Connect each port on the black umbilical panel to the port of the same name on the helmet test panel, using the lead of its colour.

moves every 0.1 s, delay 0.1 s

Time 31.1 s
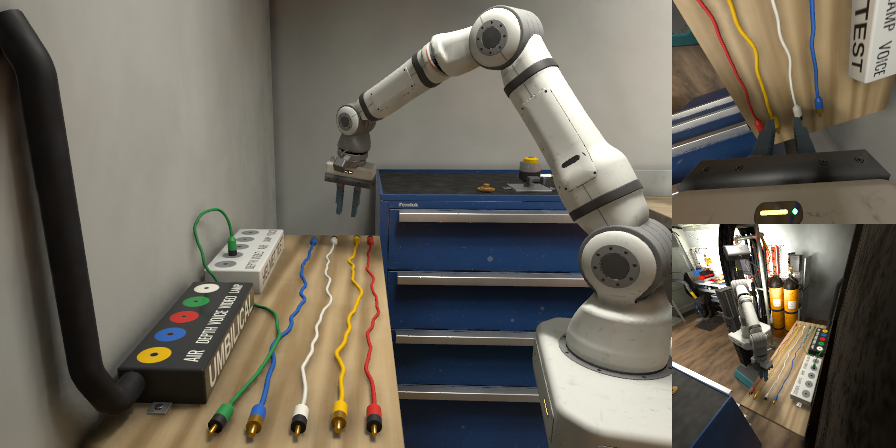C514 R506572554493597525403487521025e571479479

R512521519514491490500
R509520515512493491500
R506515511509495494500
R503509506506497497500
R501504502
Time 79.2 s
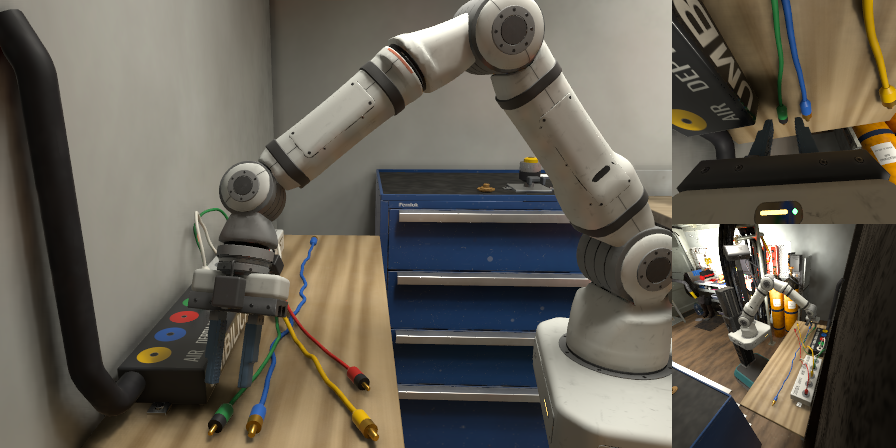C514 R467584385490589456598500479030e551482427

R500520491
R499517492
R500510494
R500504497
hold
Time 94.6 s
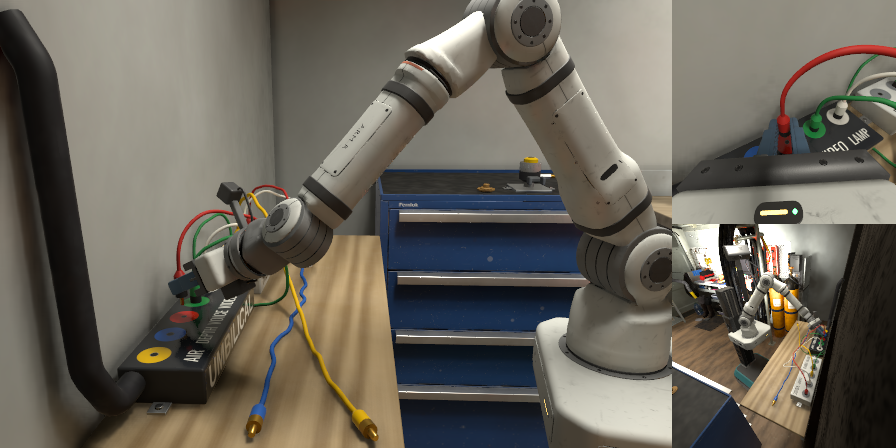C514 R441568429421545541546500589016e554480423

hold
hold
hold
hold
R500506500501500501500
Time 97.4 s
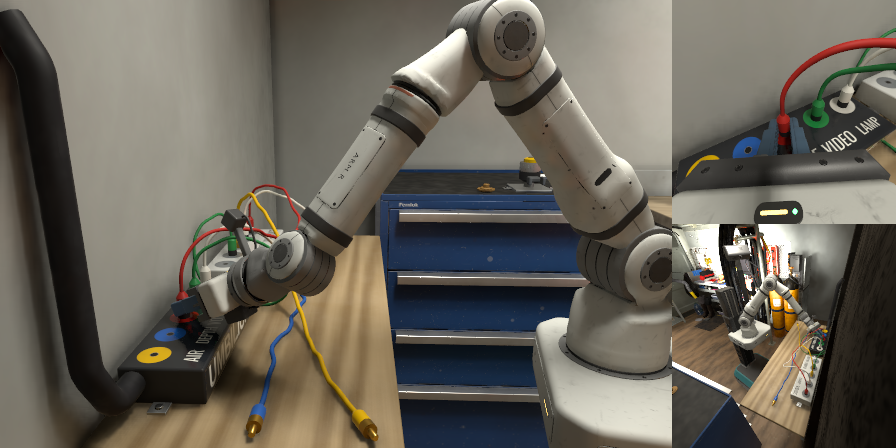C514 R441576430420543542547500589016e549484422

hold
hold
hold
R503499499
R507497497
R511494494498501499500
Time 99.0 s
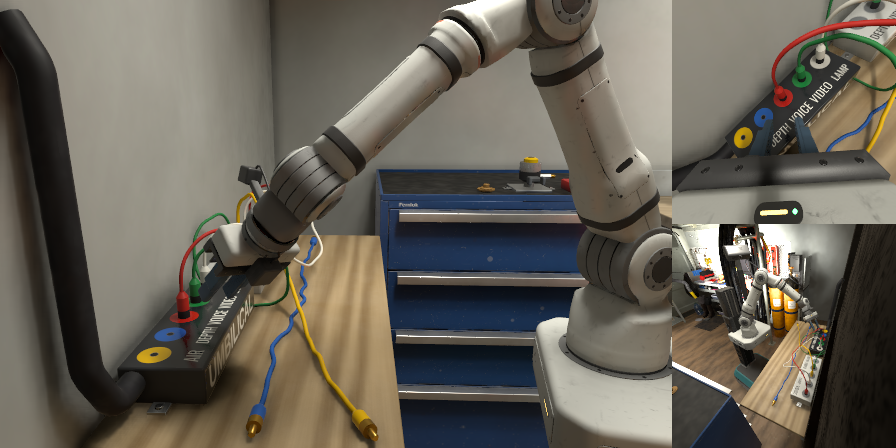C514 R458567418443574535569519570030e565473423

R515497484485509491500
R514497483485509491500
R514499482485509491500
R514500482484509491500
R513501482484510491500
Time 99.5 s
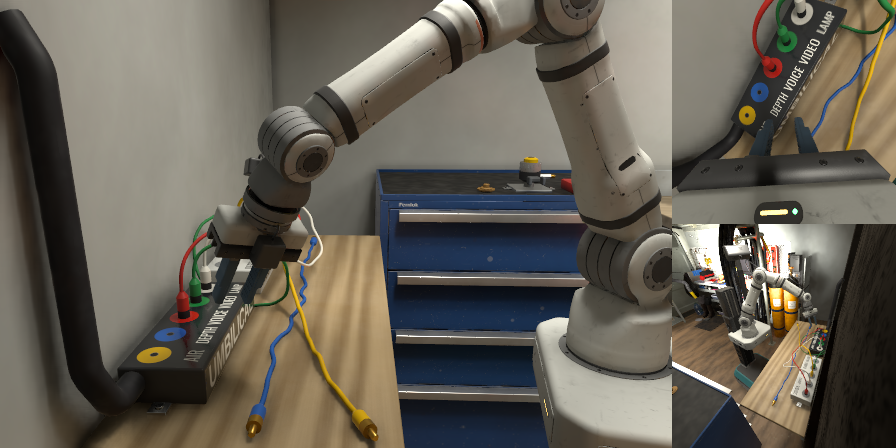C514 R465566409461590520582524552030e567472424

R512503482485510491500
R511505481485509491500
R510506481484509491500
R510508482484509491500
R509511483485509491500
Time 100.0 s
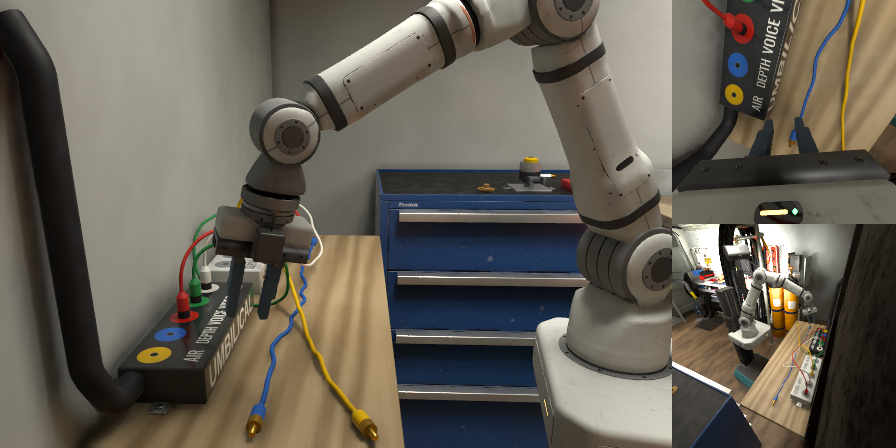C514 R472567399478598498593521530030e566472425

R508512483485509491500
R506514484485509492500
R505515485484509492500
R504517487484509491500
R503518489485509491500
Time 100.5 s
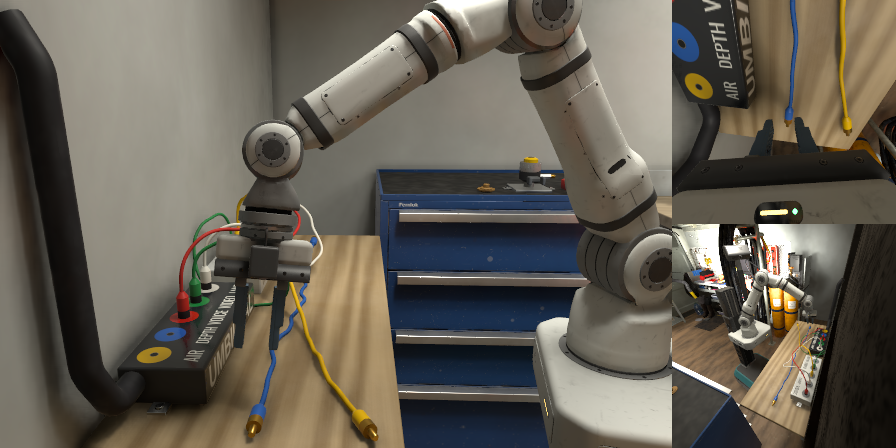C514 R475574390491596473599511509030e561475426

R502516491488508493500
R501511494491506495500
R500507496494503497500
hold
hold
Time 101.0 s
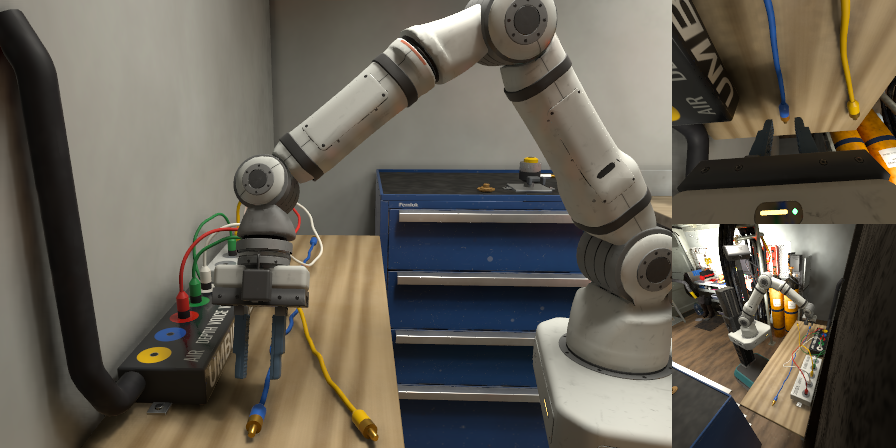C514 R476581386498589455600500495030e554479427

hold
R501506497
R501514494
R501520491
R500521490
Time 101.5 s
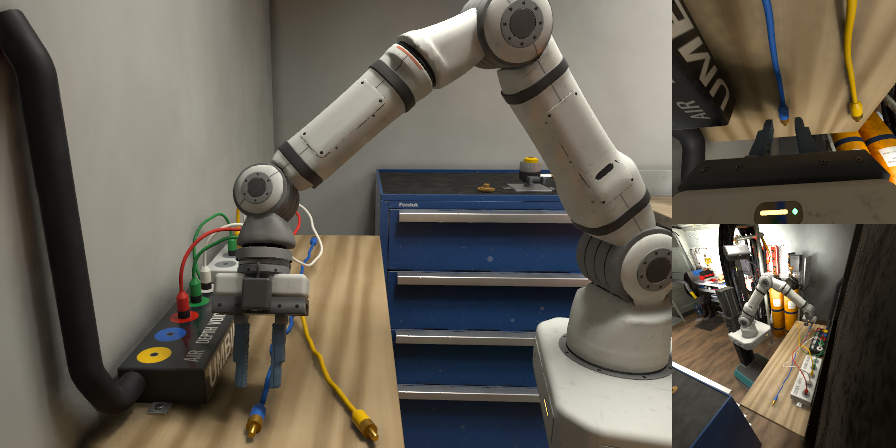C514 R476584385498589455600500496030e553480427

R500517492
R500510495
R500504498
R500501499
hold
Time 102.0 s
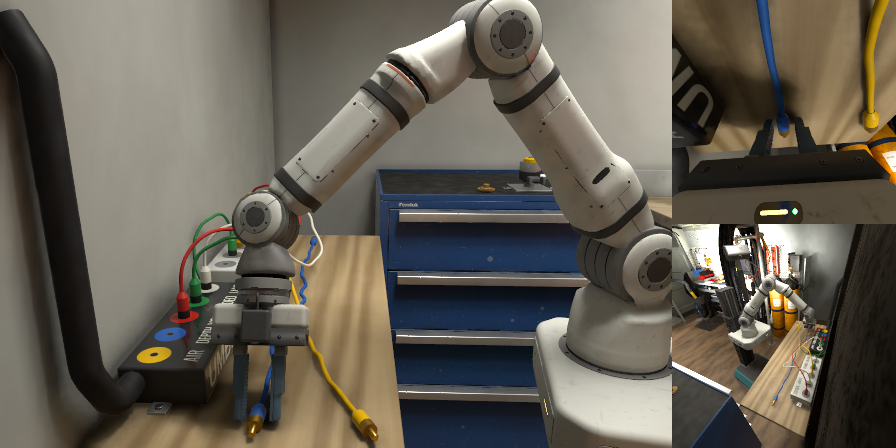C514 R476592381498589455600500496030e549483424

R500499500500500500470
hold
R500500500
hold
hold
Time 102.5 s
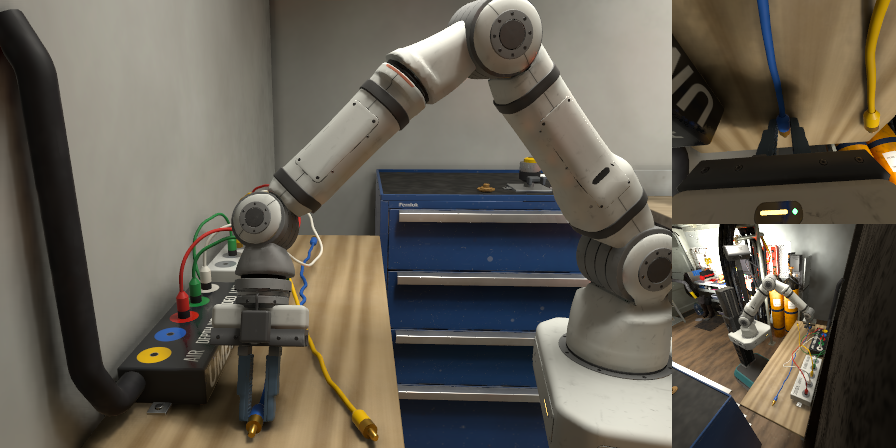C514 R476592381498589455600500496016e549483424

hold
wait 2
R500495501501499501500
R500489502503498502500
R499480503507495504500
R497473505512493507500
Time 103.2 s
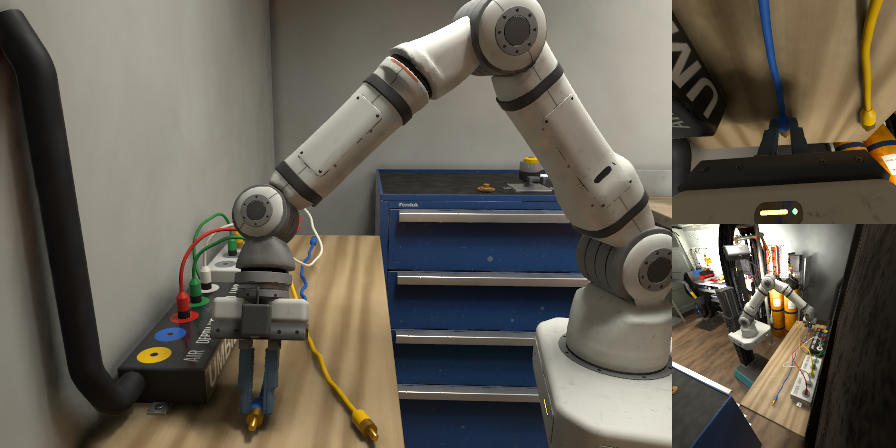C514 R476590382497590456600501497015e551482424

R496469507515491508500
R496467509515491509500
R495469511515491509500
R494470513516490509500
R493471514516490508500
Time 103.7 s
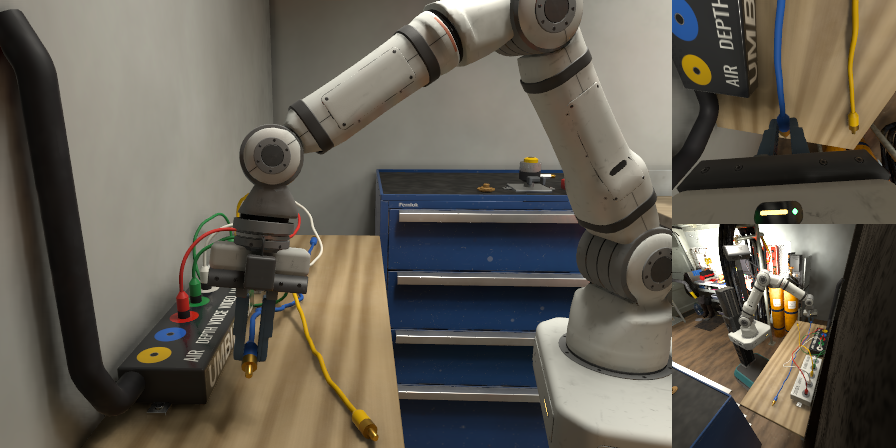C514 R474573387487597481597516516015e560476423

R492473515516491508500
R491475517516491509500
R490479518516490509500
R488481519515490509500
R486484520515491509500
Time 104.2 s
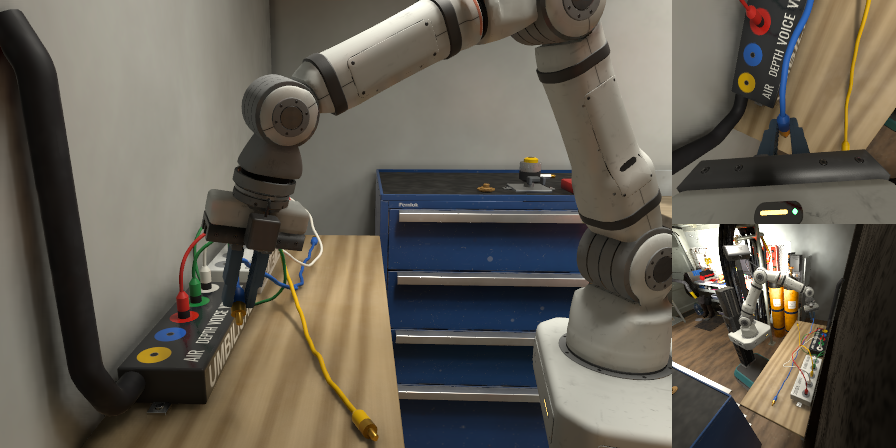C514 R469560395473596506589523539015e567472422

R485488521516491509500
R484492520516490509500
R483496519516490509500
R482499519516490509500
R482502517516491509500
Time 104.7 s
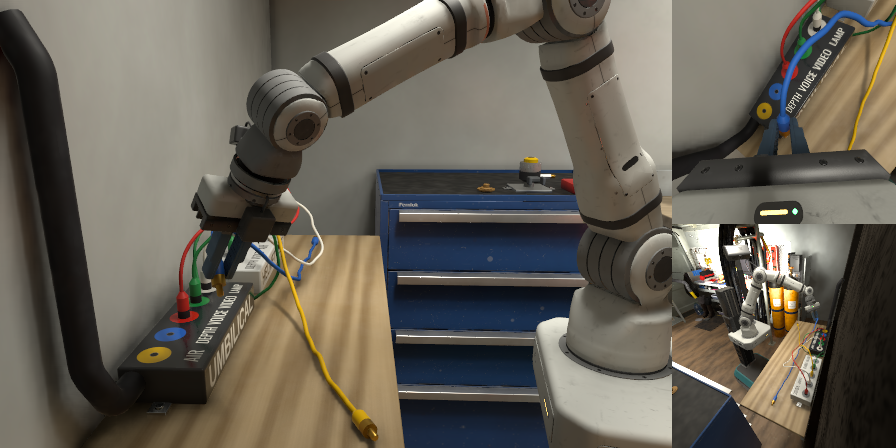C514 R461555406455586526577522560015e568472422

R481505515516491509500
R481509513516490509500
R480512512516490509500
R481514510515490509500
R481515507515490509500
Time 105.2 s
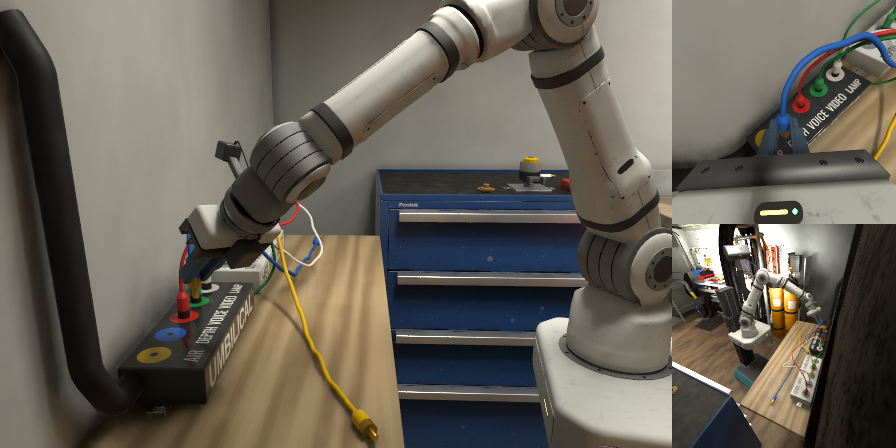C514 R450559413437568538562514577015e564474420

R482516504516491509500
R483517503515491509500
R486514501512492507500
R491509501508495505500
R496503500504497503500
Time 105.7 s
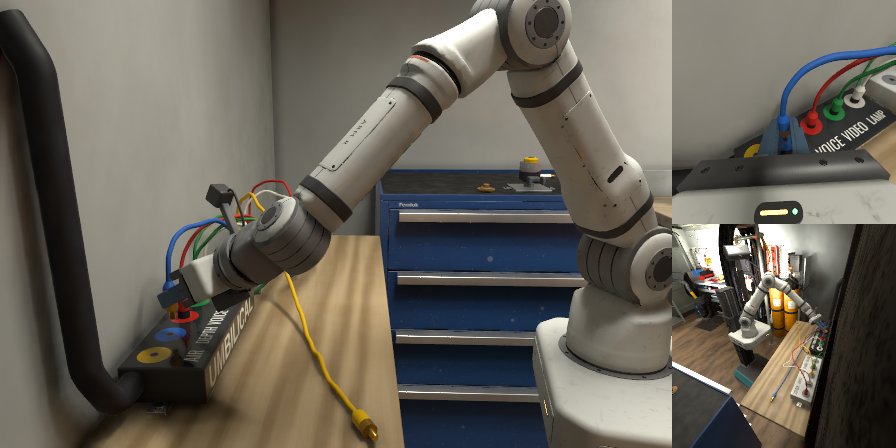C514 R441567415423548542548501588015e555481417

R499501499
hold
hold
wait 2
R500504500501500501500
R500509500502500502500
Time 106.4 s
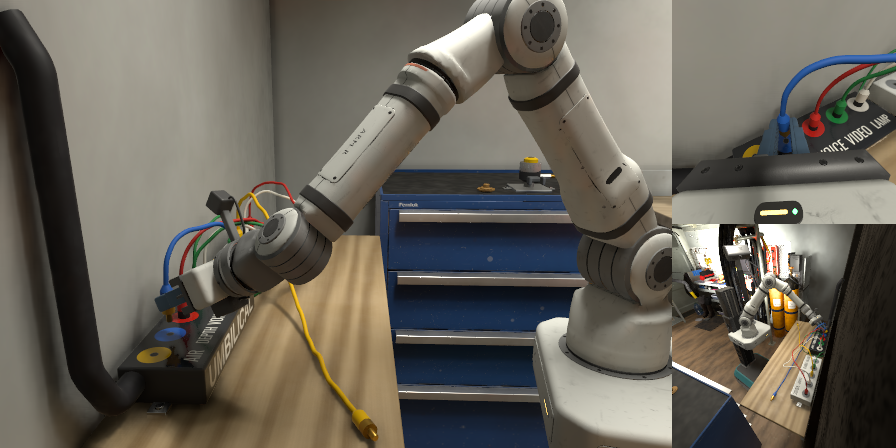C514 R441568415421545541546500589015e554482416

R500511500
R500509500
R500508500
R500509500
R500511500
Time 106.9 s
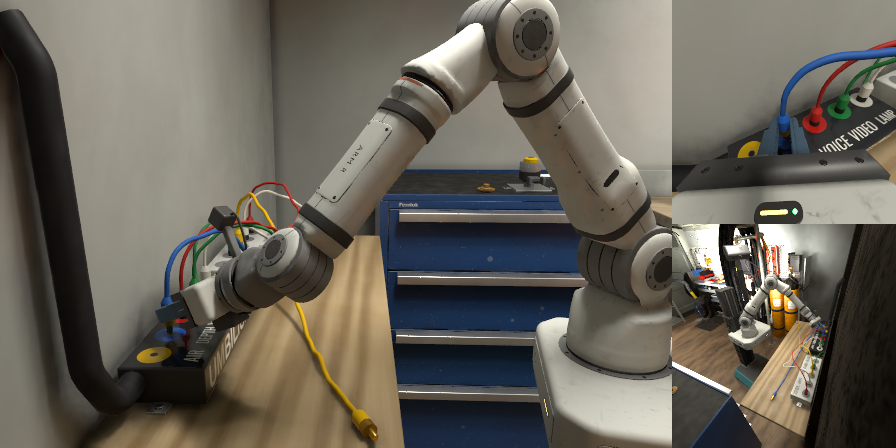C514 R441573415420543542546500589015e551484415

R500515500500500499500
R500520501499500498500
R499523501498500496500
R499522501
R499518500499500496500
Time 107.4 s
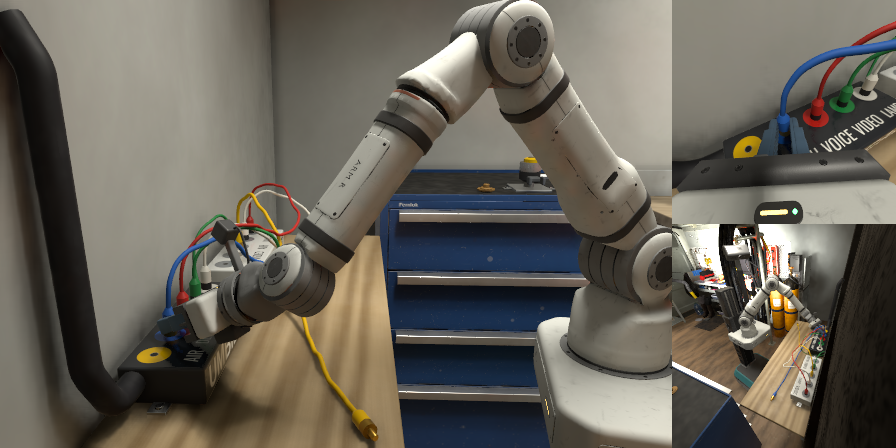C514 R441576415420542542547501589015e548486414

R500512500499500497500
R500505500500500498500
R500501500
R500499500500500499500
hold
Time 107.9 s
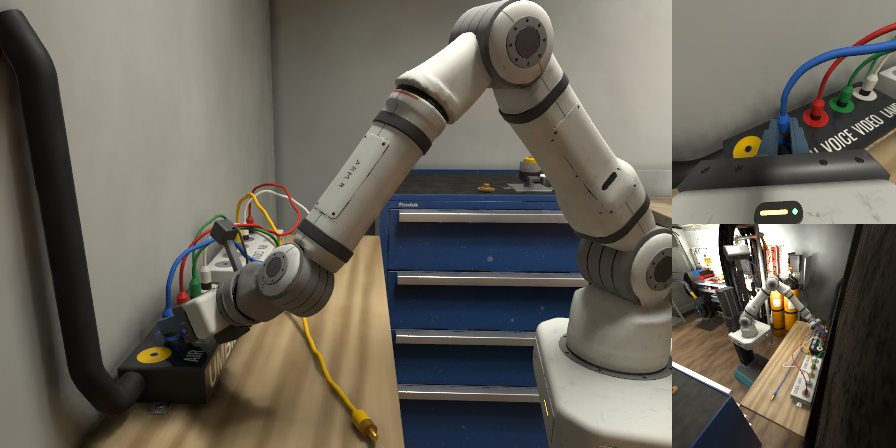C514 R441576415420543542547500588015e549486414

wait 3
R500498500
hold
hold
R500498500500500500515
hold
R500498500500500501500
hold
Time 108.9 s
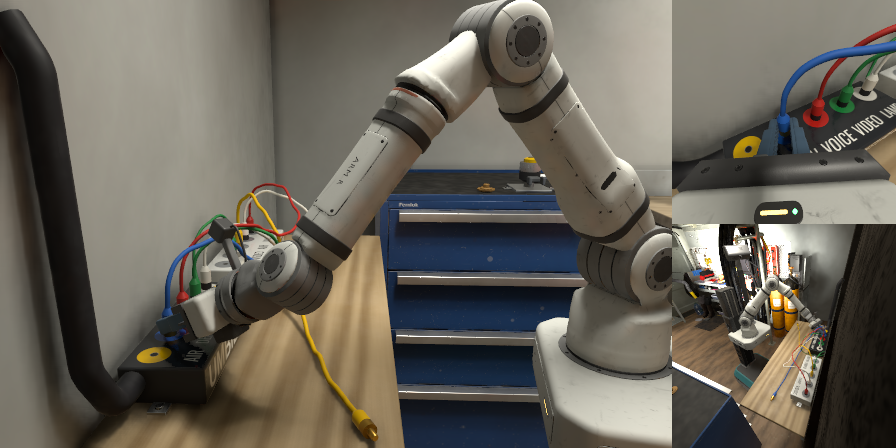C514 R441576415420543542547500588021e549486414

hold
hold
R503499499
R506497497
R512493493498501498500
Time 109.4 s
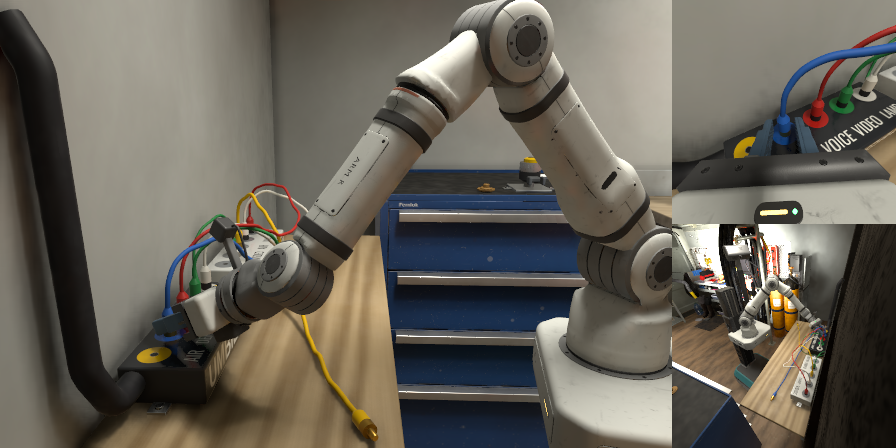C514 R441576415420543542547500588030e549485414

R517490490495502495500
R522488489492504493500
R524488489489505490500
R525489489487506488500
R525489489486506487500
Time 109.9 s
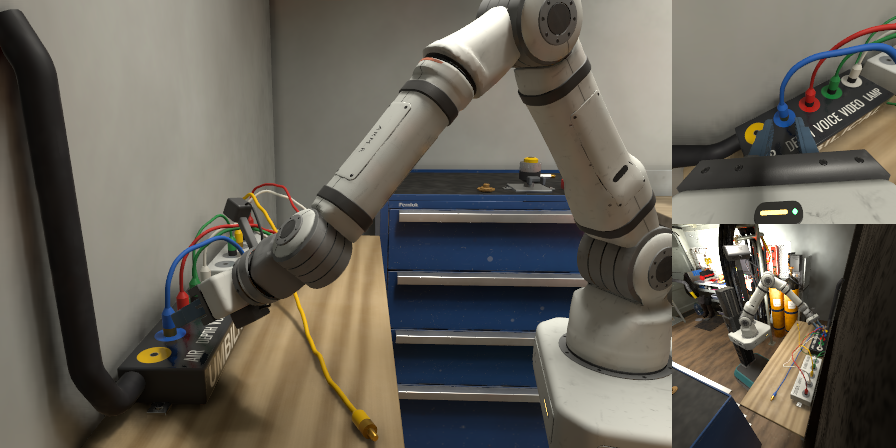C514 R449572411425552541550504586030e558479415

R526491489486506487500
R526492489486507488500
R526494489486507488500
R527495488486506487500
R528497488486506487500
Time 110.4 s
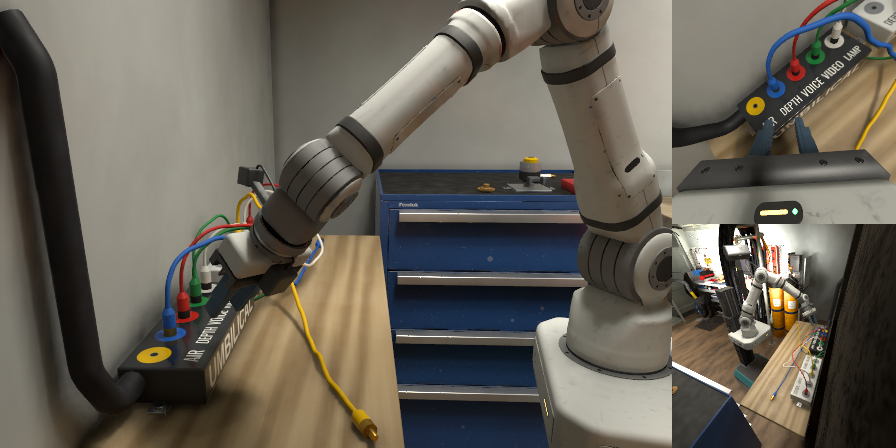C514 R464566404446578531563512577030e568472419

R528498489486506487500
R527499489486506487500
R527499490486507487500
R528501489486507487500
R528503488487506487500
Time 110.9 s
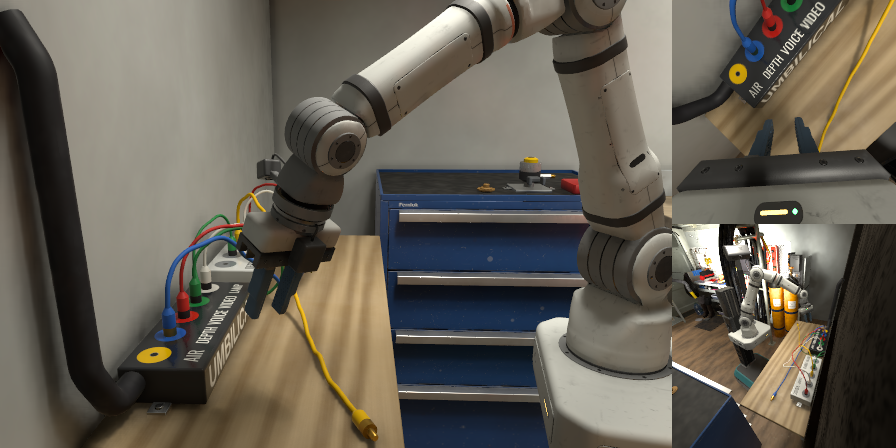C514 R479565398469594513574515566030e574469423

R527505488487506487500
R526507489486507487500
R526509489486507487500
R525510488486506487500
R523513488486506488500
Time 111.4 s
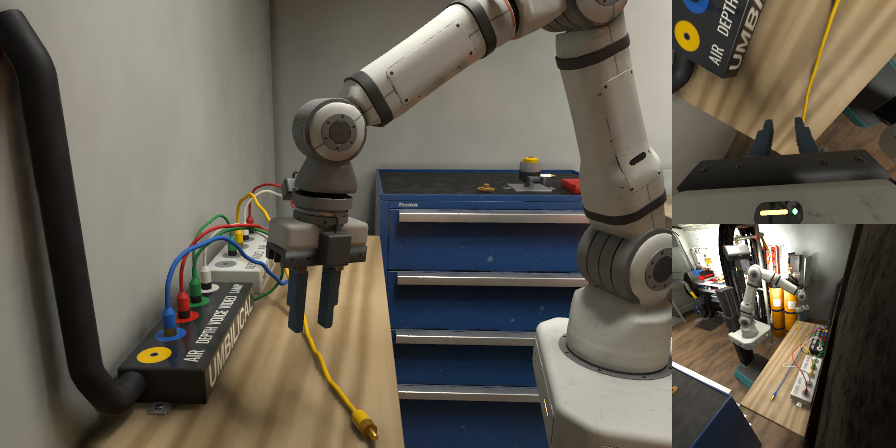C514 R493568392492599491584511553030e576468425

R521516488486506488500
R519518489486506487500
R515521489487506487500
R511520491489505489500
R507515493491504493500
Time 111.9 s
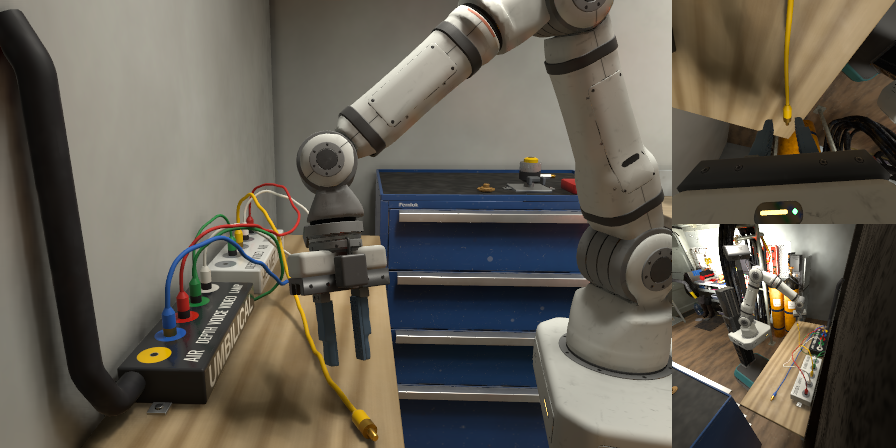C514 R504577386512594467591503542030e570470427

R503508496495502496500
R501503499498501498500
hold
hold
hold
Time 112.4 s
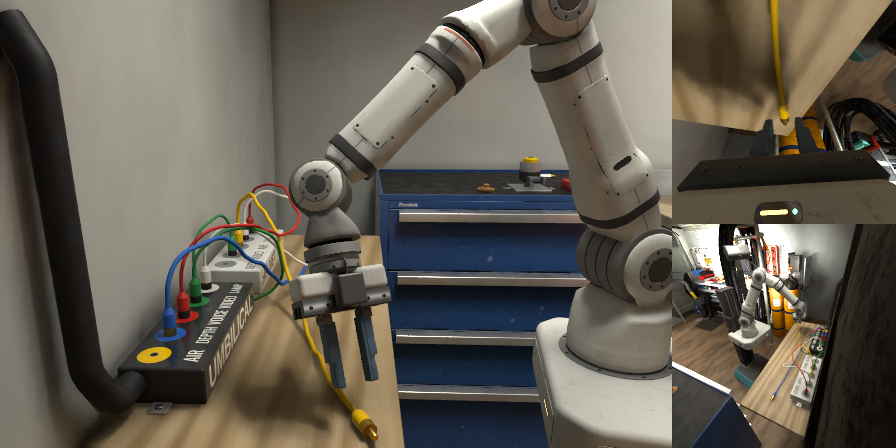C514 R505581384517589458593500538030e566472427

hold
R501501500
hold
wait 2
R501507497499500500500
R503514493498501499500
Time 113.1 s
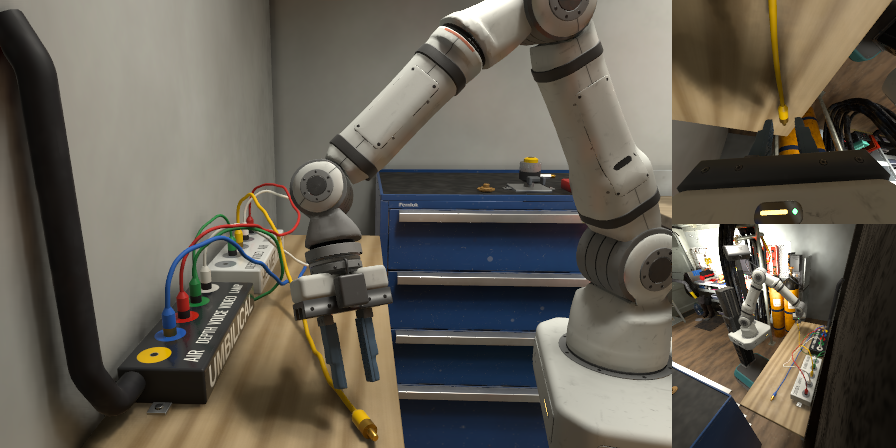C514 R506582384517589458592500538030e566472427

R504519489497501499500
R504520488496501499500
R503517491
R502511494499501499500
R501504497
